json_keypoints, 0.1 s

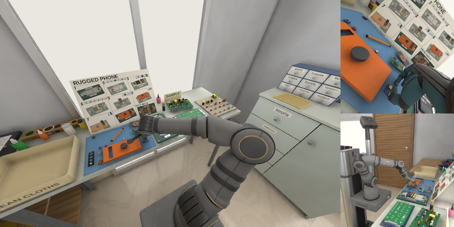R 424 66 868, 0 0 -100, 100 -4 0, 5, tips 15 27 90, 15 52 91, 6 37 62. Base. Camera 15 119 1351, 69 -35 -63, -46 -89 0
{"arm": {"points": [423.6, 66.5, 987.8, 411.1, 66.7, 867.8, 436.0, 65.8, 867.8], "thumb": [15.0, 26.8, 90.4], "index": [15.2, 51.9, 91.3], "middle": [5.6, 36.8, 62.0]}, "base": [0.0, 0.0, 0.000]}

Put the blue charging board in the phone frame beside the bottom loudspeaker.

{"arm": {"points": [423.4, 66.6, 985.1, 411.0, 67.2, 865.1, 435.9, 65.6, 865.1], "thumb": [15.1, 27.3, 90.3], "index": [15.2, 51.2, 91.2], "middle": [5.6, 36.8, 62.1]}, "base": [0.0, 0.1, 0.000]}
